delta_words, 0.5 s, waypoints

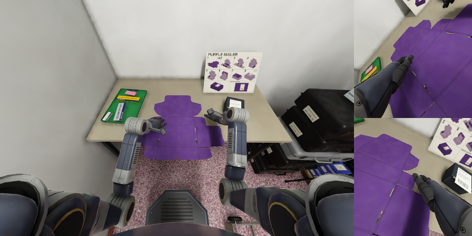R 196 603 390, -27 94 -18, 11 22 97, 29, tips 56 104 75, 27 143 97, 4 153 102, -18 145 98, -40 124 84. L -122 605 351, -2 100 -8, -26 -8 -96, 30, tips 55 -104 75, 27 -143 97, 4 -153 102, -18 -145 97, -40 -124 85. Base. Head 0 52. Camera 1459, 0 79 61, 100 0 0

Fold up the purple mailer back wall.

R right 5 up 41 away 35 tipnear 6 cw 9 tipleft 16 close 1t500500500i500500500m500500500r500500500l500500500 L right 76 up 12 near 9 tipaway 1 cw 17 tipright 1 open 1t501500501i500500501m500500500r500501501l500500500 B500500500 E500500
